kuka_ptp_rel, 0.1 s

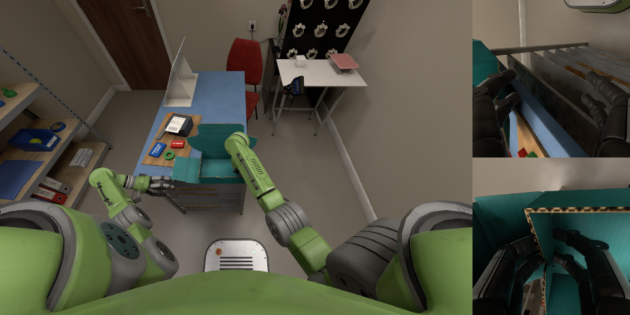R joints -27 -14 69 43 31 -119 -23, 486 -37 859, 10 -14 -98, 1 99 -14, 0, tips 18 -5 146, 18 8 145, -18 5 145, -18 -9 147. L joints 49 -2 54 27 94 -143 -71, 401 349 824, 11 -74 -67, -9 66 -74, 93, tips 19 54 147, 18 -55 147, -18 -54 147, -18 54 147. Torso joints 741. Base. Head 0 57. Camera 101 3 1574, 54 0 -84, 0 -100 0

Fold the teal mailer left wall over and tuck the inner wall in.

R: PTP_REL {A1 -0.01, A2 0.06, A3 -0.03, A4 -0.05, A5 0.00, A6 0.00, A7 0.01}
R: SET_index({index_x 0.5, index_y 1.0, index_z 0.9})
L: PTP_REL {A1 -1.36, A2 -2.53, A3 4.27, A4 0.09, A5 0.79, A6 -1.45, A7 2.37}
L: GRIP(70.6)
L: SET_thumb({thumb_x 0.0, thumb_y -1.4, thumb_z -0.1})
L: SET_index({index_x 0.0, index_y 1.9, index_z -0.2})
L: SET_middle({middle_x 0.0, middle_y 1.7, middle_z -0.1})
L: SET_ring({ring_x 0.0, ring_y -1.3, ring_z -0.2})
